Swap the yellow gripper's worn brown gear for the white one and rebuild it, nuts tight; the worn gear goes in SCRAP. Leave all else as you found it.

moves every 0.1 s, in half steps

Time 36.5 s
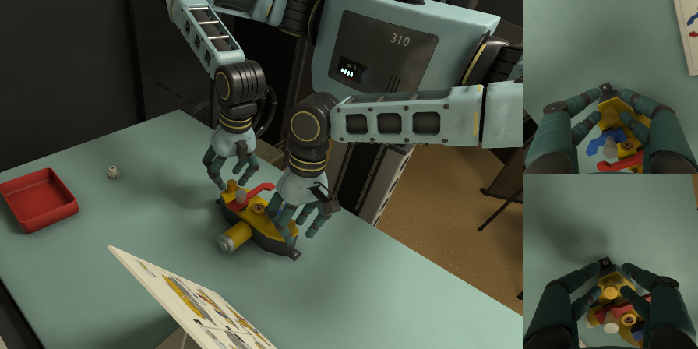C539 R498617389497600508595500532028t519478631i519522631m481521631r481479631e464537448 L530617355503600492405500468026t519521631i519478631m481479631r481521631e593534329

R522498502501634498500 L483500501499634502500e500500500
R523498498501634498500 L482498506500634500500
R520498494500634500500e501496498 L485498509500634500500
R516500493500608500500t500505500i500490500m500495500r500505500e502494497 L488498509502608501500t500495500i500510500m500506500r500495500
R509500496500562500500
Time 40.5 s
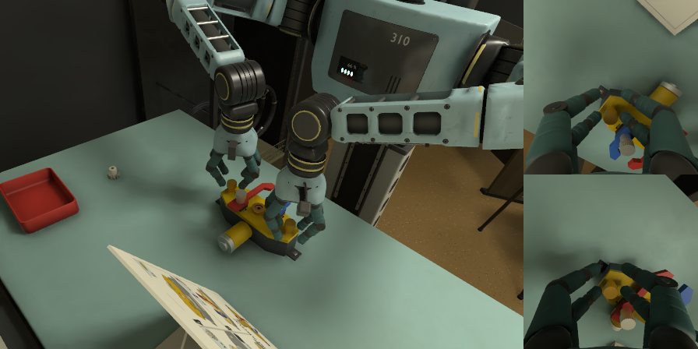C539 R500617389501600508598500482026t519479631i519521631m481522631r481479631e464537448 L528617355499600492402500519026t519521631i519479631m481479631r481521631e593534329

R520500494500634500500 L483498508500636500500
R516500493501610498500t500505500i500490500m500490500r500509500 L488498509502608501500t500495500i500509500m500505500r500496500
L494498506501562503500
Rt500505500i500495500m500495500r500504500 Lt500495500i500504500m500505500r500496500
R503498502500506500500t500505500i500496500m500500499r500499500 L502500501499506502500t500495500i500504500m500501500r500496500
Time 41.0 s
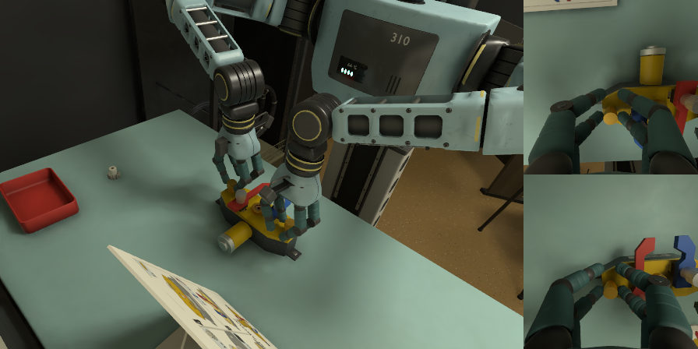C539 R502617388506600506572500430013t519484631i519514631m481517632r481482632e464537448 L526617356494600494428500570014t519516631i519486631m481483631r481518631e594535329

Rt500503500i500499500m500498499r500502499 L502500501500502500500t500497500i500501500m500501500r500499500
R502500501500502500500t500502499i500494498m500492498r500508498 L502500501500504500500t500498499i500505499m500506498r500495499
R498500503500476500500t500504497i500489495m500486495r500514495 L506500499500476500500t500495497i500509496m500512496r500489496
R493500507500428500500t500508496i500485493m500481493r500519493e502496497 L512498496500428500500t500492496i500514493m500517493r500484493
R488498509500386500500 L519498493500384500500m500517493e494488506
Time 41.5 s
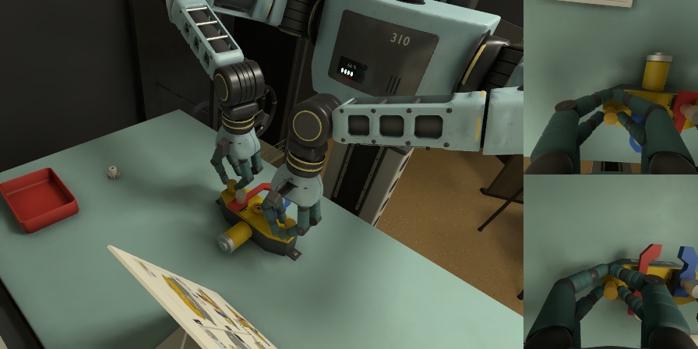C539 R502617389505600508586500449000t519491628i519503627m481515631r481484631e464537448 L527617356495600493414500552000t519509628i519496627m481484631r481516631e594535329

R481498507499362502500i500493497r500518493 L522498495500362500500i500507497
R480498502499356502500t500498501i500503501m500491497r500509497 L522498499500356500500t500503501i500497502m500507498r500494498
R479498499499354502500t500496502i500505502m500494498r500506498 L524498503498354499500t500505502i500494503m500504499r500496499
R483498494499354502500i500505502 L521498508499354497500
R483500489500354500500t500499500i500501501m500490497r500509497e501496498 L519498512501354498500t500499499i500502499m500510496r500490496
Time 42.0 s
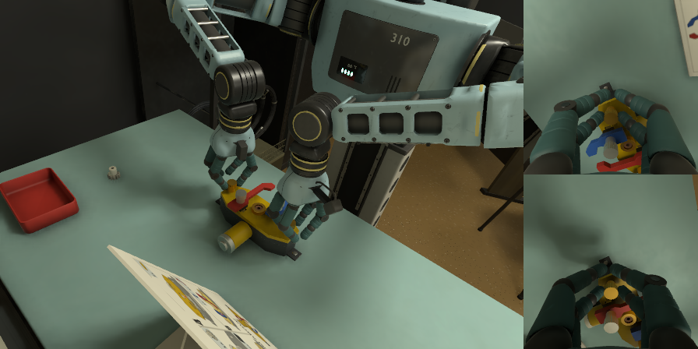C539 R497617389496600507585500552004t519488630i519507629m481517632r481484631e464537448 L531617356504600493415500448005t519513630i519491629m481484631r481517631e593533329

R487500487500354500500t500505498i500493497m500484494r500515494 L517500515500354500500t500493497i500509495m500516493r500484493e495492504
R490498482499352502500t500507497i500490495m500481492r500518493 L515500518500354500500i500510495e495492504
R494498482499366502500 L510498518500364500500i500507497e495490504
R498498485499388502500t500501500i500498499m500486495r500513495 L506498518501386498500t500499500i500501500m500512496r500489496
R499498490499422502500t500496502i500505502m500493498r500505498 L504498512501420498500t500504502i500494503m500504499r500496499
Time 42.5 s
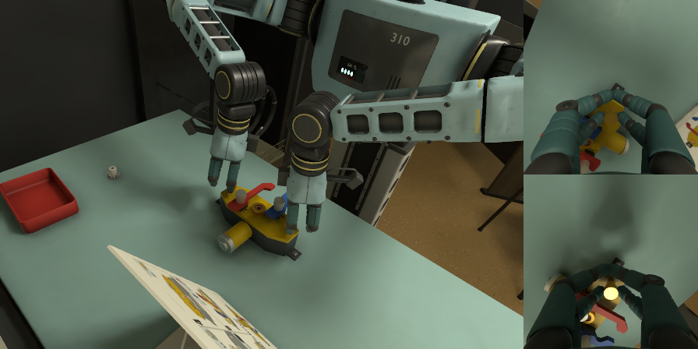C539 R495617385491600501503499600000t519490629i519504627m481516632r481484631e464536447 L533617360509600500497500400000t519509628i519496627m481484631r481516630e593532330

R501496494499456502500 L503496507500456500500t500504502
R503494499t500497501 L502494504t500502501i500498501m500507498r500494498
R502492501t500502499i500497499m500487495r500512496 L502492501t500496498i500506497m500513495r500487495
R502492501t500507497i500490496m500481492r500518493 L502492501t500493497i500510495m500516493r500484494
R502490501t500507497 L503490499
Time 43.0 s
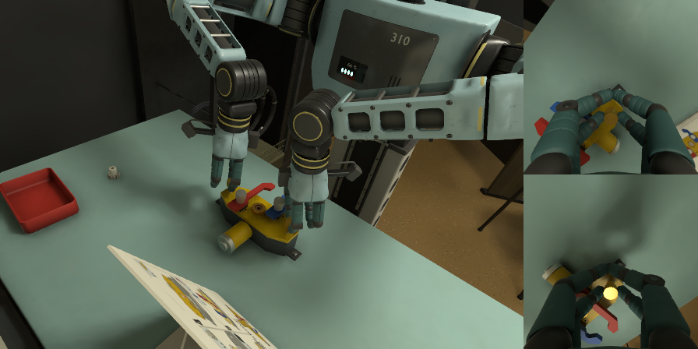C539 R495616384491600499490500599000t519490629i519504628m481516631r481484631e464536448 L534616360508600501510500400000t519509628i519496627m481485631r481517631e593531330

R502488501 L502490501
R502488501t500498501i500503501m500491497r500509497 L502488501t500503501i500497502m500506498r500493498
R502490501t500496501i500505502m500494498r500506498 L502490501t500505502i500494503m500503499r500496499
Ri500505502 Lm500504499
Rt500499500i500501500m500491497r500509497 Lt500499500i500502499m500510497r500490497
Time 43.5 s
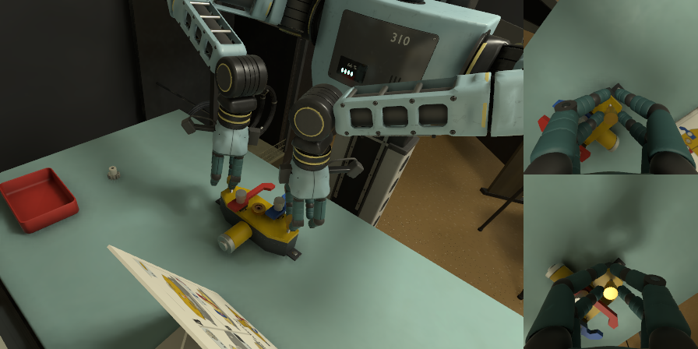C539 R495614384491600499490500600004t519487630i519507629m481516632r481483631e464535448 L534614360508600501510500400005t519513630i519492630m481484631r481517631e594530330

Rt500505498i500494497m500485494r500515494 Lt500493497i500509495m500516494r500484494
Rt500507497i500490495m500481492r500518492 Li500510495m500516493
Rm500482492
Rt500501500i500498499m500486495r500514495 Lt500499500i500501500m500512496r500489496
Rt500496502i500505502m500494498r500506498 Lt500504502i500494503m500504499r500496499
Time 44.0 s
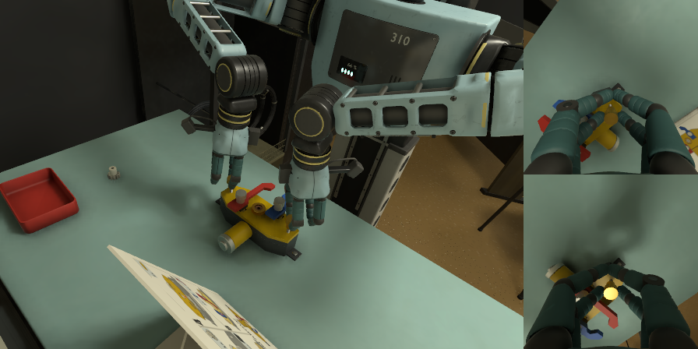C539 R495614384491600499490500600000t519490629i519504627m481516631r481484631e464535448 L534614360508600501510500400000t519509629i519496627m481485631r481516631e594530330

L502498504
Rr500506498
Rt500502499i500497499m500488495r500512496 Lt500498499i500503498m500510496r500490496
Rt500507497i500490496m500482493r500518493 Lt500493497i500510495m500516493r500484493
Rm500482492 Li500510495
